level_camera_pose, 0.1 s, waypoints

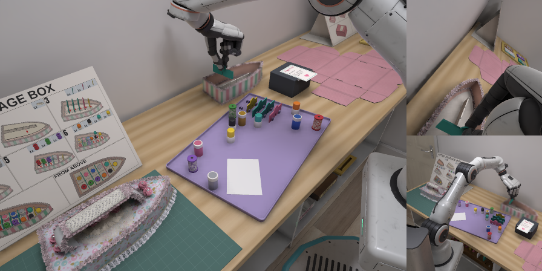R 50 447 949, 7 99 8, 76 -11 64, 0, tips 21 56 176, 23 74 179, 9 64 89, -14 61 79, -31 60 73. Base. Camera 570, -3 64 77, 100 5 0
R512612487507599508576489564000t500500500i500500500m500500500r500500500l500500500 B500500500

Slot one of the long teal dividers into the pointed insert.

R512613486508599506581490557000t501511497i502488496r499500500l501499501 B501500500
